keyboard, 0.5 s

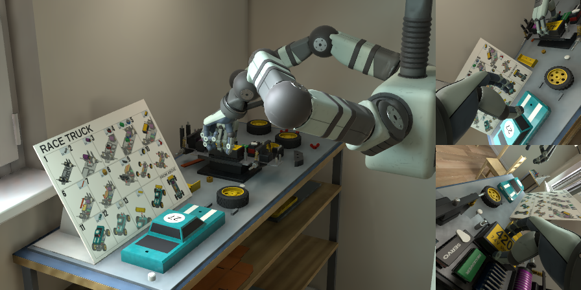R 22 668 1804, -1 100 0, -50 -1 -87, 41, tips 12 12 105, 19 65 105, 5 65 106, -8 36 47. L -2 561 1504, 0 100 0, 76 0 -65, 41, tips 12 -13 104, 20 -66 105, 5 -66 105, -9 -33 55. Base. Camera 772, 0 35 94, 100 1 0

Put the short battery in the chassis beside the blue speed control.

R> d2 f11 j1 x14
